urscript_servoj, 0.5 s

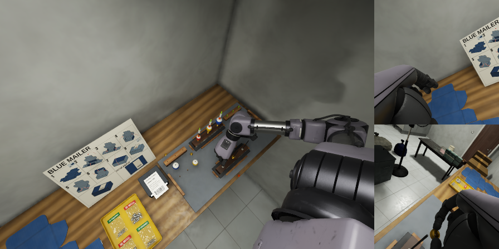R joints -34 55 112 85 -65 -83, 205 -383 175, -9 -1 -100, 4 100 -2, 4, tips 15 32 108, 22 59 109, 5 43 69, -11 40 62, -27 38 56. L joints 3 26 131 21 -94 17, 450 340 395, 0 0 -100, -100 0 0, 96, tips 15 12 123, 26 -105 124, 5 -106 125, -16 -106 122, -40 -102 103. Torso joints 751. Base. Head -54 60. Camera 199 -54 987, 29 -40 -87, -81 -58 0
servoj([-0.5914, 0.9610, 1.9468, 1.4912, -1.1429, -1.4402]) # right
rq_move(244) # right
set_thumb([0.015, 0.032, 0.108]) # right
set_index([0.022, 0.059, 0.109]) # right
set_middle([0.005, 0.043, 0.069]) # right
set_ring([-0.011, 0.040, 0.062]) # right
set_little([-0.027, 0.038, 0.056]) # right
servoj([0.0517, 0.4526, 2.2841, 0.3718, -1.6352, 0.2909]) # left
rq_move(0) # left
set_thumb([0.015, 0.012, 0.123]) # left
set_index([0.026, -0.105, 0.124]) # left
set_middle([0.005, -0.106, 0.125]) # left
set_ring([-0.016, -0.106, 0.122]) # left
set_little([-0.040, -0.102, 0.103]) # left
set_torso([0.751])
set_base([0.000, 0.000, 0.0000])
set_head([-0.9479, 1.0520])

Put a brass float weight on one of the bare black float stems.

servoj([-0.6062, 0.9451, 1.9333, 1.4818, -1.1358, -1.4656]) # right
rq_move(250) # right
set_thumb([0.016, 0.034, 0.107]) # right
set_index([0.022, 0.058, 0.109]) # right
set_middle([0.005, 0.043, 0.070]) # right
set_base([0.000, 0.000, -0.0001])
